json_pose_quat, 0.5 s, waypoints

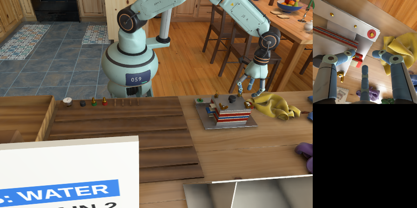R 463 395 119, -1 0 -100, 34 94 0, 46, tips 0 -35 148, 25 15 147, -25 15 146. Base. Camera 1040 -330 681, -70 32 -63, 38 92 5
{"arm": {"position": [0.463, 0.395, 0.119], "rotation": [0.007, -0.174, -0.985, 0.000], "gripper": 0.046, "thumb": [0.000, -0.035, 0.148], "index": [0.025, 0.015, 0.147], "middle": [-0.025, 0.015, 0.146]}, "base": [0.000, 0.000, 0.000]}

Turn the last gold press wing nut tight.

{"arm": {"position": [0.482, 0.370, 0.119], "rotation": [0.004, -0.171, -0.985, -0.002], "gripper": 0.041, "thumb": [0.000, -0.027, 0.146], "index": [0.025, 0.014, 0.147], "middle": [-0.026, 0.015, 0.146]}, "base": [0.000, 0.000, -0.001]}
